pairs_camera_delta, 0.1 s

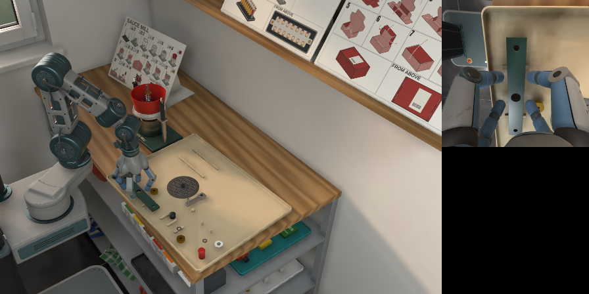R -307 141 1780, -1 78 63, 100 6 -6, 62, tips 0 -41 157, 41 0 158, 0 41 158, -41 0 158. Base. Camera 1263, 1 -78 -63

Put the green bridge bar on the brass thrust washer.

position x=+0 y=+7 z=+6 rotation rx=+0.0 ry=+0.1 rz=-0.1 grip=-1 thumb thumb_x=+0 thumb_y=+0 thumb_z=+0 index index_x=+0 index_y=+0 index_z=+0 middle middle_x=+0 middle_y=+0 middle_z=+0 ring ring_x=+0 ring_y=+0 ring_z=+0 | base forward=+0 left=+0 turn_left=+0.0
